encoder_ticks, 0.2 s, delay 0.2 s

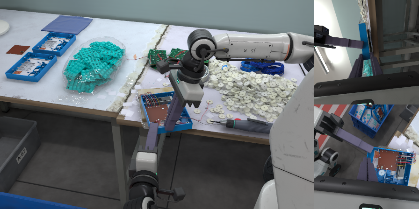R joints 37 121 -25 118 -58 77 -13, 332 -437 45, 24 10 -96, 42 -91 1, 1. L joints 77 -17 -98 72 -64 -9 -125, 374 -420 29, 9 -100 0, 0 0 -100, 24. Torso joints 57. Camera 253 176 625, 14 -76 -63, -98 -20 1
2465,3427,1768,3393,1388,2920,1904,1,2929,1859,930,2871,1316,1940,621,24,57

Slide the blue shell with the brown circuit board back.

2463,3426,1770,3390,1390,2922,1904,0,2935,1861,927,2875,1323,1937,620,49,58
